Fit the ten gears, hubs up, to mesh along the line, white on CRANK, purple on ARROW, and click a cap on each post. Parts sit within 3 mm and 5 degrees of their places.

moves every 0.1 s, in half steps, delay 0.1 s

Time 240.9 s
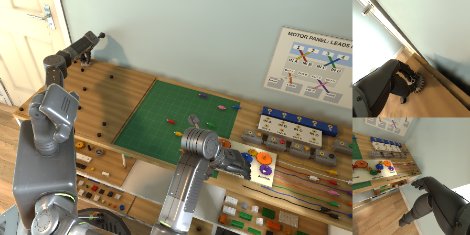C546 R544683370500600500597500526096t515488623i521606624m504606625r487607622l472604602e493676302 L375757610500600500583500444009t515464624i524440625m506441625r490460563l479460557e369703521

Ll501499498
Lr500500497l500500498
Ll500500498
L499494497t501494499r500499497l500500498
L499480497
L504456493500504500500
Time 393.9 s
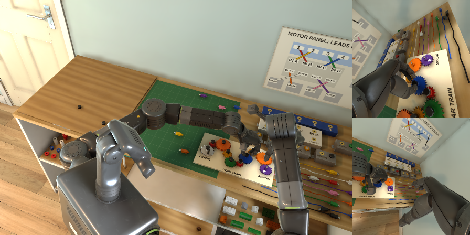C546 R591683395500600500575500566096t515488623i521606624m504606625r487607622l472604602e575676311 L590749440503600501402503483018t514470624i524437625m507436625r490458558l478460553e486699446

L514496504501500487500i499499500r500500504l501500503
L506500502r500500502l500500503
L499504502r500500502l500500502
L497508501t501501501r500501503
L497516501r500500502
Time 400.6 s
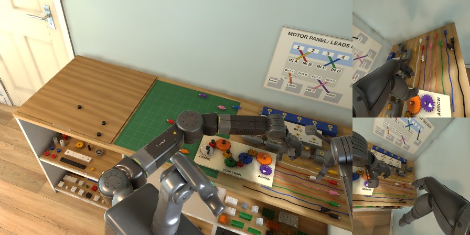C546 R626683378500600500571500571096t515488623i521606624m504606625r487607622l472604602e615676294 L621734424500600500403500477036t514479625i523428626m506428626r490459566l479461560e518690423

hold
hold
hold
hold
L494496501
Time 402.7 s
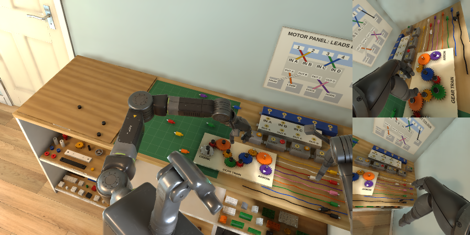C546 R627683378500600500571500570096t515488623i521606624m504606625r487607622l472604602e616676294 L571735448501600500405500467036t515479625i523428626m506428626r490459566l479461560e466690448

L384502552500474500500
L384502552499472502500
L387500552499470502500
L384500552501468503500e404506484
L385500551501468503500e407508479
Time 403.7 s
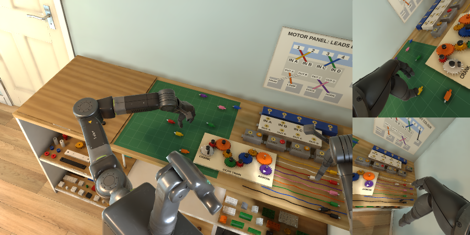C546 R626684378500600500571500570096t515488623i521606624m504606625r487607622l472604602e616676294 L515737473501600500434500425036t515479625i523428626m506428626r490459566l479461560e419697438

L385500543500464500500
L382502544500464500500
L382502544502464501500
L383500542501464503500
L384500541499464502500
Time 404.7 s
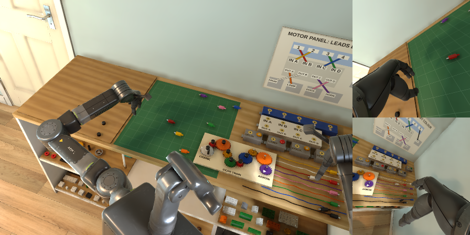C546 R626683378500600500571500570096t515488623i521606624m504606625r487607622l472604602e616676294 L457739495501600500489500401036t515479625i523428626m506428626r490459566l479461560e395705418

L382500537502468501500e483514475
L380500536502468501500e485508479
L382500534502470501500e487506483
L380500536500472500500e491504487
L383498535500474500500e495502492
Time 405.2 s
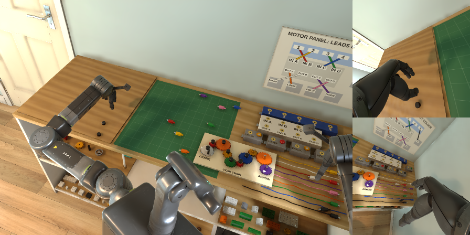C546 R626683378500600500571500570096t515488623i521606624m504606625r487607622l472604602e616676294 L427739504501600500515500401036t515479625i523428626m506428626r490459566l479461560e391707412

L382500534501476503500e500498500
L380500533502478501500e501500503
L383506532502482501500
L388516531502488501500
L411532524502494501500
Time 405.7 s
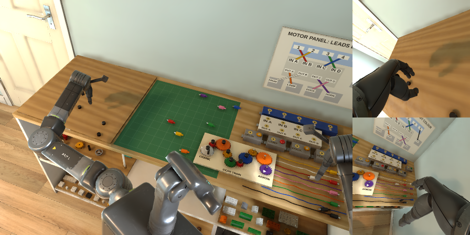C546 R626683378500600500571500570096t515488623i521606624m504606625r487607622l472604602e616676294 L398741512501600500533499406036t515479625i523428626m506428626r490459566l479461560e392707413

L437546517
L465548511
L482540505
L494530501
L498522499
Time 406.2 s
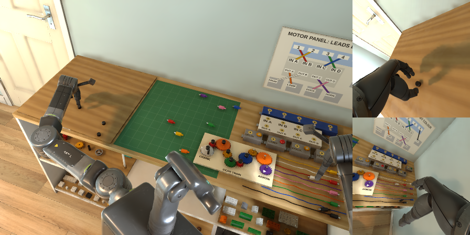C546 R626683378500600500571500570096t515488623i521606624m504606625r487607622l472604602e616676294 L386752516501600500534500406036t515479625i523428626m506428626r490459566l479461560e392707414

L501516498
L500510496
hold
hold
L501498498
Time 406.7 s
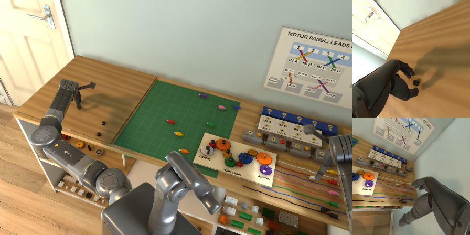C546 R626683378500600500571500570096t515488623i521606624m504606625r487607622l472604602e616676294 L386755516501600500534500406036t515479625i523428626m506428626r490459566l479461560e392707414

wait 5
L502496497
L505496496
hold
hold
hold
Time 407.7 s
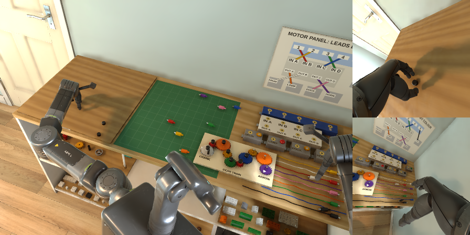C546 R626683378500600500571500570096t515488623i521606624m504606625r487607622l472604602e616676294 L387755516500600500534500406036t515479625i523428626m506428626r490459566l479461560e392707414

L498506499t500494500i500506500m500506500
L498516499t500489500i500511500m500511500
L498518499t500493500i501507500m500507500
L501514498t501494499i500503499m500503499r500500499l500500499
Lt500499500i500503500m500503500r500500501l500501500
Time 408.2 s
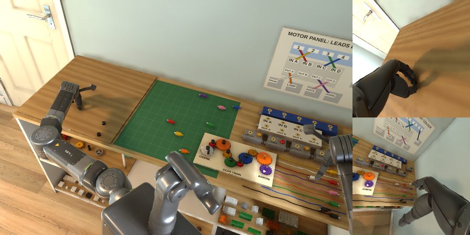C546 R626683378500600500571500570096t515488623i521606624m504606625r487607622l472604602e616676294 L386759516500600500534500406018t515470624i524437625m506437625r490459565l479461559e392707414

Lt500496500i500504500m500504500r500500501
Ll500500501
Lt501496499m500502499l500499500
Lt501492498i499504499m500504498r500500497l501499498
Lt501491497
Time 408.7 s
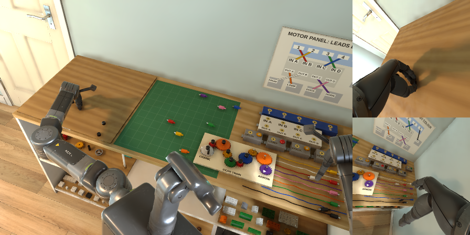C546 R626683378500600500571500570096t515488623i521606624m504606625r487607622l472604602e616676294 L386759516501600500534500406012t515467624i524440626m506440625r490459566l479461559e392707414

Li499504499m500504499r500500497l501500497
Lt501492498m500505499r500500497
Lr500500497l500500498
Lr500500497l500500498
hold
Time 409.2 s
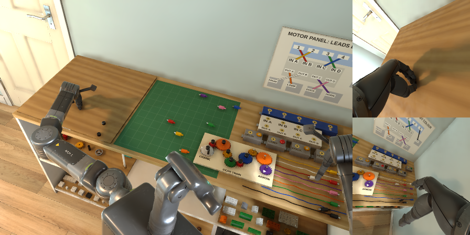C546 R626683378500600500571500570096t515488623i521606624m504606625r487607622l472604602e616676294 L386759516500600500534500406011t515467624i523441625m507441625r490460560l479460555e392707414

Lr500500497l500499498
hold
Lr500499497l500499498
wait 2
Lt500493498m499504498r499499499l500499499
hold
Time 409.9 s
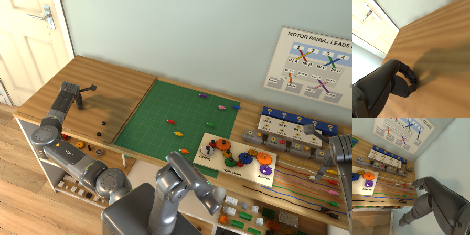C546 R626683378500600500571500570096t515488623i521606624m504606625r487607622l472604602e616676294 L386759516500600500534500406011t515467624i523441625m507441625r490459557l478459552e392707414

hold
hold
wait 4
L499486497
L502470497
L512438496500504500500e498504499
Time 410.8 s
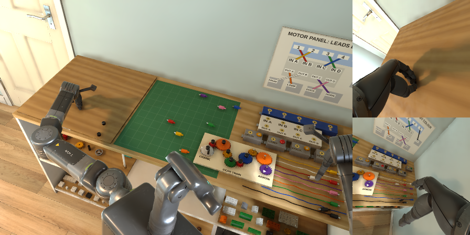C546 R626683378500600500571500570096t515488623i521606624m504606625r487607622l472604602e616676294 L386758516501600500534500406011t515467624i523441626m506441625r490458556l478458551e392707414

L526416488500510500500e499504497
L556414479500514500500e497506493
L583432470499518502500
L605460465499520502500
L614484461500522500500
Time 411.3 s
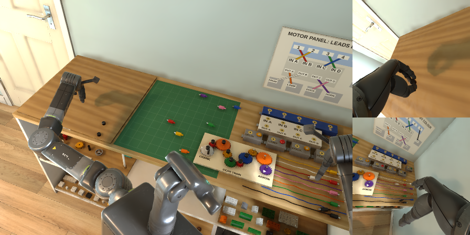C546 R626683378500600500571500570096t515488623i521606624m504606625r487607622l472604602e616676294 L399741512500600500524500403011t515467624i523441626m506441625r490458556l478458551e391708412

L621496458500522500500
L621498458500524500500t499493498r500499499l500500499
L619498457498524499500
L618498459498526499500e505502510
L621498458499528497500e511502516
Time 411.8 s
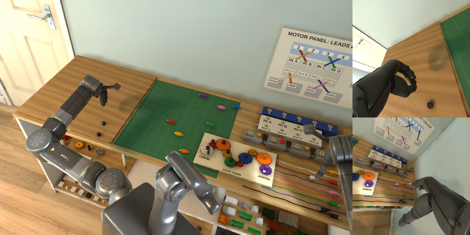C546 R626683378500600500571500570096t515488623i521606624m504606625r487607622l472604602e616676294 L428740503499600500505500400011t514467624i523441625m506441625r490457556l478458551e390707411

L620496460499528497500e515498521
L621498458498528499500
L621498458500530500500
L621496458500530500500
L621496458500530500500
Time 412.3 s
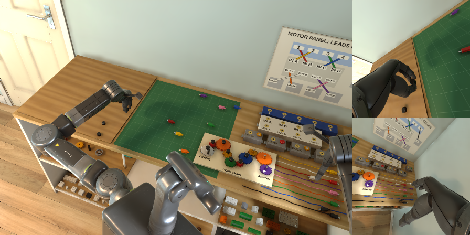C546 R626683378500600500571500570096t515488623i521606624m504606625r487607622l472604602e616676294 L457740493500600500481500402011t514467624i523441625m506440625r490457555l478458551e395705418

L618496459500530500500
L619498457499530497500
L618496459499530497500
L618496459500530500500
L618496459500530500500
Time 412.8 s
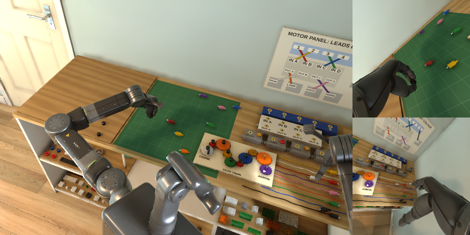C546 R626683379500600500571500570096t515488623i521606624m504606625r487607622l472604602e616676294 L487740484500600500457500410011t514467624i523441625m506440625r490457555l478458551e406701430

L620496455501530498500e568478550
L621498458501530498500e576476548
L621496458501528498500e578474545
L619498457500528500500
L618496459500528500500
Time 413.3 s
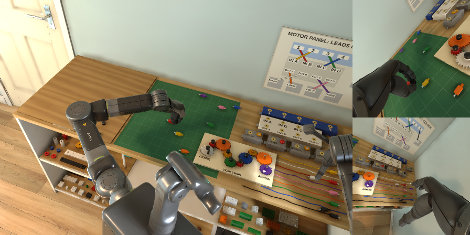C546 R626684378500600500571500570096t515488623i521606624m504606625r487607622l472604602e616676294 L516740474500600500436500423011t514467624i523441625m506440625r490457555l478458551e425696441

L619496457500528500500
L619496457501526498500
L619496457501524498500e602486522
L618496459501524498500e606486515
L618496459500524500500e608488509
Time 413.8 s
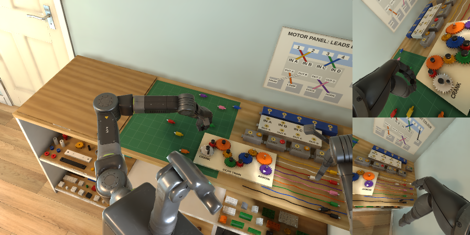C546 R626683378500600500571500570096t515488623i521606624m504606625r487607622l472604602e616676294 L546740465500600500421500439011t514467624i523441625m506440625r490457555l478458551e449693448

L618498459500522500500e612494502
L618498459501520498500e612496495
L618496459499518497500e615498487
L616498459501516498500e614504480
L612498462501512498500e610504472
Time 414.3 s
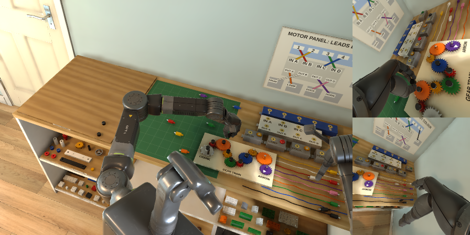C546 R627683378500600500571500570096t515488623i521606624m504606625r487607622l472604602e616676294 L575740456500600499411499454011t514467624i523441625m506440625r490457555l478458551e477691446

L598502465501508498500t501493498i500504498e597504469
L579506472
L558514480
L542516486
L521520492
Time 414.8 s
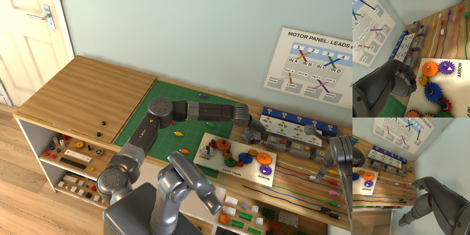C546 R627684378500600500571500570096t515488623i521606624m504606625r487607622l472604602e616676294 L596742449500600500409500459010t514467624i524442625m506441625r490457555l478458551e496693440

L508518495
L500514500
L497510501
hold
hold
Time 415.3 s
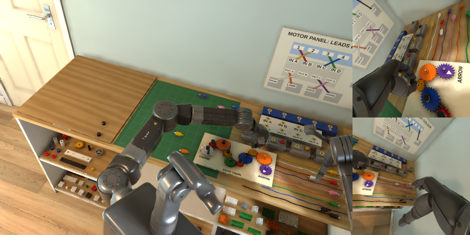C546 R627683378500600500571500570096t515488623i521606624m504606625r487607622l472604602e615676294 L599746448500600500409500459010t514467624i524442625m506441625r490457555l478458551e497695439

hold
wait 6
L496498500
L494498501
hold
hold
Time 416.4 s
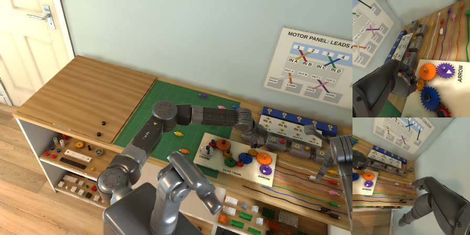C546 R627683378500600500571500570096t515488623i521606624m504606625r487607622l472604602e616676294 L598746448500600500409500459010t514467624i524442625m506441625r490457555l478458551e497695440

hold
L499510497
L499520497
L497522498
L497512501
L497508501
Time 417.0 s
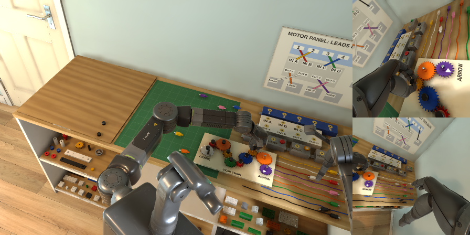C546 R627684378500600500571500570096t515488623i521606624m504606625r487607622l472604602e616676294 L598750448500600500409500459010t514467624i524442625m506441625r490457555l478458551e497697440

L498508499
L497508498
L497508498
L497506501
hold
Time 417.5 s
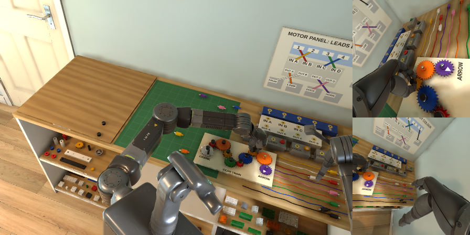C546 R627684378500600500571500570096t515488623i521606624m504606625r487607622l472604602e616676294 L598752448500600500409500459010t514466624i524442625m506441625r490457555l478458551e497699440

hold
L497498498
hold
hold
hold
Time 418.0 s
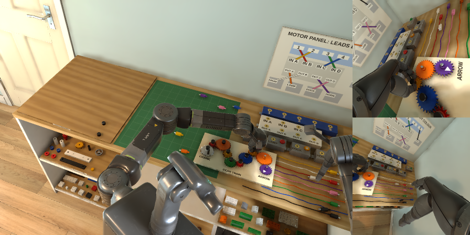C546 R627684378500600500571500570096t515488623i521606624m504606625r487607622l472604602e616676294 L598753448500600500409500459010t514466624i524442625m506441625r490457555l478458551e497699440

Lt501496499i499502500m500502499
L497498501500498500500t500501500i500501500m500501500
L497496501i500499500m500499500
L498496499500500500500t500502500i500499500m500498500
L498490499t500502500i500498500m500498500
L498482499t500502500i500497500m500497500
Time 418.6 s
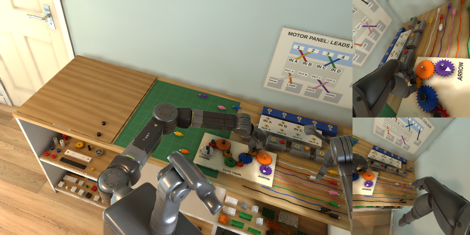C546 R627684378500600500571500570096t515488623i521606624m504606625r487607622l472604602e616676294 L598752448500600500409500458014t514469624i524440625m506439625r490457555l478458551e497698440

L502474501502500497500m500498500
L507474504503500492500i500498500m500498500r500501504l501502504e503490499
L512482507505500489500t501501500i500498500l500501503e500492500
L515490510506500487500r500502507l501502505
L512496507505500489500r500501503
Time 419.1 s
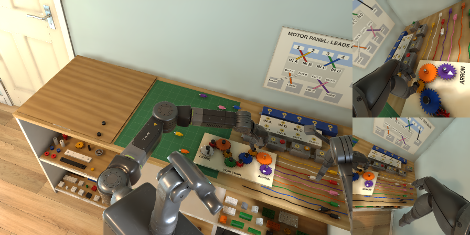C546 R627684378500600500571500570096t515488623i521606624m504606625r487607622l472604602e616676294 L601748449505600502409506458019t515470624i524436625m506436625r490459559l478460554e497696440

L507500504r500500502l500500502
L502504501r500500502l500500502
L498506499
L498514499r500500502
L497524501r500500502l501500502
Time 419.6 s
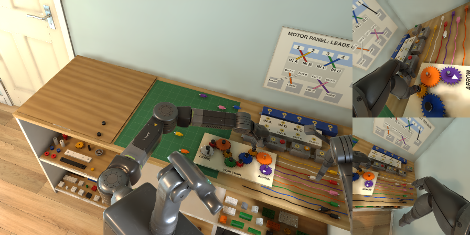C546 R627683378500600500571500570096t515488623i521606624m504606625r487607622l472604602e616676294 L603749450509600504410510458020t515471624i524436625m506436625r490459564l478461558e497698440

L497534501r500500502
L497540501t500501501
Lt500502501
L498532503
L498514503t501504502
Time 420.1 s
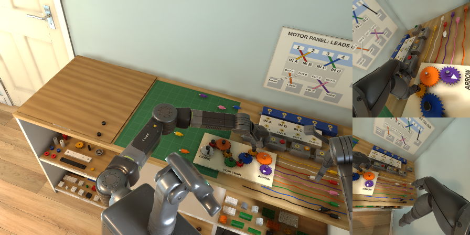C546 R626683378500600500571500570096t515488623i521606624m504606625r487607622l472604602e616676294 L602749450510599504410510459018t515469623i524436625m506436625r490459566l479461559e497699440

L498496503
L494490498501500503500t501505502
L487490494498500506500
L479496489496500510500t500504501
L476502490494500513500t499501500
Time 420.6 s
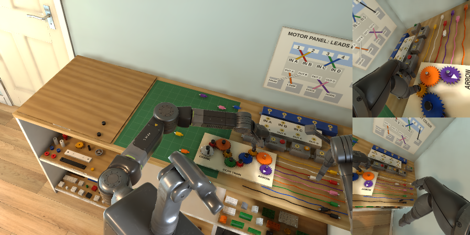C546 R627684378500600500571500570096t515488623i521606624m504606625r487607622l472604602e616676294 L601749450506600502409506458022t516473625i524436625m506436625r490459566l479461559e497697440

L482514491t499498499
L493522496e507504497
L497522498499500502500
L498512499
hold
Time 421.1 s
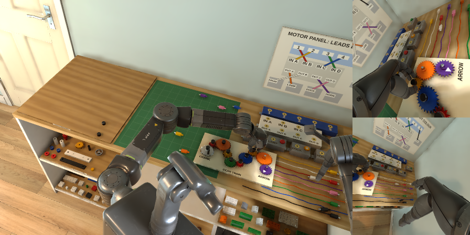C546 R627683378500600500571500570096t515488623i521606624m504606625r487607622l472604602e616676294 L599752448500600500409500458020t515471624i524436625m506436625r490459566l479461559e497698440

hold
hold
Lt500495500i500504500m500505500
hold
Li500504500
Lt500498499i499500500m500501499
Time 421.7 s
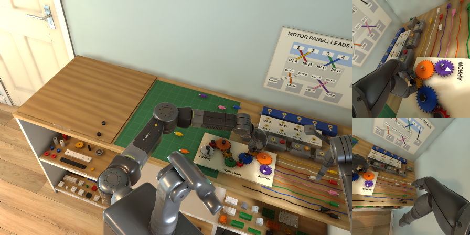C546 R627683378500600500571500570096t515488623i521606624m504606625r487607622l472604602e616676294 L599753448500600500409500458013t515468625i524440625m506439626r490459566l479461559e497698440

Lt501494498i499502499m500503498r500500498l500500498
Lt500496499i499500500m500501499r500500497
Li500501500m500502500l500500497
L497496501r500500497
L497494501l500499498
L498492499t500496499i500502500m500503499r500499498
L498490499t500495499l501499499
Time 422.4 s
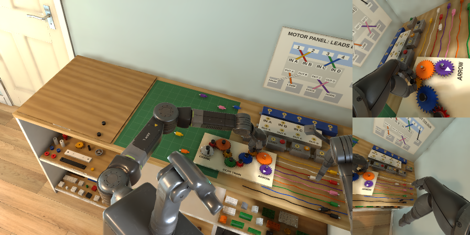C546 R627683378500600500571500570096t515488623i521606624m504606625r487607622l472604602e616676294 L599753448500600500409500458012t515467624i524440625m506440626r490459561l478460556e497698440

Lr500499499l501500499
Lt500494498i499502499r500500498l500500499
Lt501493498m500504498r500499498l500500498
Lt501492498i499503499r500499498l500499498
Lt500494498i500502499
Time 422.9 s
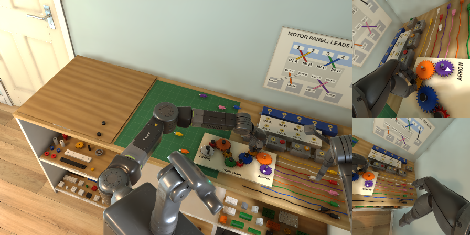C546 R627683378500600500571500570096t515488623i521606624m504606625r487607622l472604602e616676294 L599752448500600500409500458011t515467624i523441625m506440625r490458558l478459553e497698440

Lt500498500i500501500m500501500r500501500l500500501
Lt500501500i500499500m500499500r500501501
L497488501t500501500i500498500m500498500
L497482501t500502500i500497500m500498500
L497464501t500502500i500497500m500497500
L492450502t500506500i500494500m500493500r500500502l500500502
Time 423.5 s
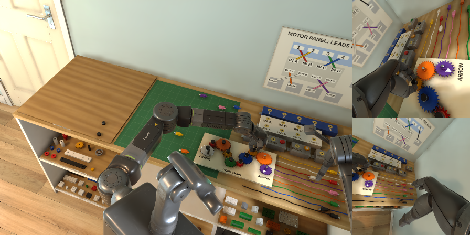C546 R627683378500600500571500570096t515488623i521606624m504606625r487607622l472604602e616676294 L599750448500600500409500458016t515469624i523438625m506438626r490459559l478459554e497696440

L463444514t500510500i500490500m500490500l501502503
L427456530t500508500l501501504
L398472545r500500502l501501503e407486536
L386488549l500500502e396492534
L386496549500494500500r500500502
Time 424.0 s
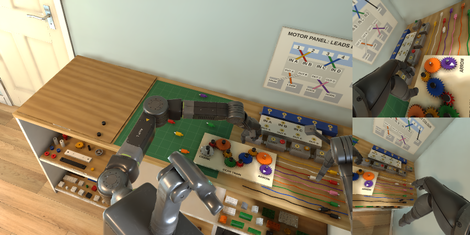C546 R627683378500600500571500570096t515488623i521606624m504606625r487607622l472604602e616676294 L584740455500600500409500458035t515478624i523428625m506427626r490459562l479461558e480692446

L387500547500486500500r500500502l500500501
L386498546499478502500
L387498544499474502500r500500502
L385498543499472502500r500501501e401500499
L383498542500472500500r500501501e403498493
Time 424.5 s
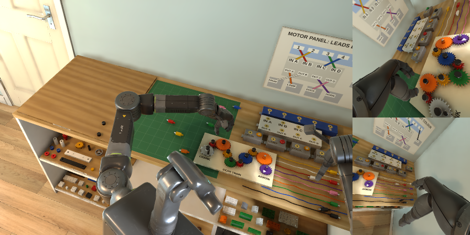C546 R626683378500600500571500570096t515488623i521606624m504606625r487607622l472604602e616676294 L557740466501600500417500445036t515479624i523428625m506427626r490459565l479461559e454693448

L384498541500470500500
L384498538500468500500
L383498535499466502500
L384498533499466502500
L383498532501464503500
